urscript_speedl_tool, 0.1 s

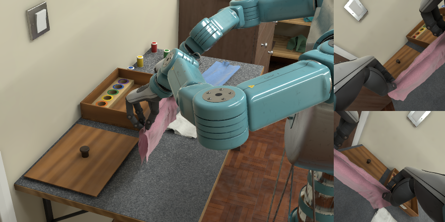R 9 645 1142, 0 100 0, -93 0 37, 0, tips 16 35 122, 20 49 123, 4 43 124. L -58 645 970, 0 100 0, 93 0 -36, 0, tips 14 -33 123, 19 -45 124, 4 -43 123. Base. Camera 845, 1 53 85, 100 -1 0

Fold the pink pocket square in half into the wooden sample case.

speedl(in_tool([0.000, 0.000, 0.000, 0.00, 0.00, 0.00]), a=5) # right
rq_move(255) # right
set_thumb([0.000, 0.000, 0.000]) # right
set_index([0.000, 0.000, 0.000]) # right
set_middle([0.000, 0.000, 0.000]) # right
speedl(in_tool([0.000, 0.000, 0.000, 0.00, 0.00, 0.00]), a=5) # left
rq_move(255) # left
set_thumb([0.000, 0.000, 0.000]) # left
set_index([0.000, 0.000, 0.000]) # left
set_middle([0.000, 0.000, 0.000]) # left
set_base([0.102, -0.124, 0.00])
